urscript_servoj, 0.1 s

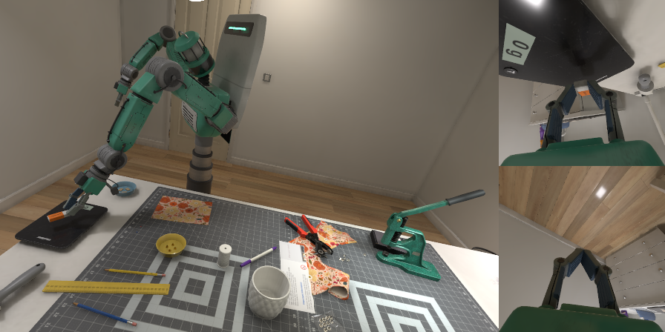R joints 164 33 4 129 -73 -33 62, 441 -379 198, 34 -6 -94, 17 99 0, 0. L joints 128 16 -10 99 5 13 -6, 623 490 70, 61 20 -77, -32 95 0, 22. Torso joints 241. Base. Camera 501 1331 655, -49 -76 -42, -87 46 18
servoj([2.8707, 0.5697, 0.0667, 2.2520, -1.2752, -0.5792, 1.0743]) # right
rq_move(255) # right
servoj([2.2353, 0.2830, -0.1765, 1.7309, 0.0799, 0.2299, -0.1026]) # left
rq_move(206) # left
set_torso([0.241])
set_base([0.000, 0.000, 0.0000])

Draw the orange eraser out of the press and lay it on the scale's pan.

servoj([2.1793, 0.2943, -0.1576, 1.7106, 0.0753, 0.2658, -0.1001]) # left
rq_move(219) # left
set_base([0.000, 0.000, -0.0007])
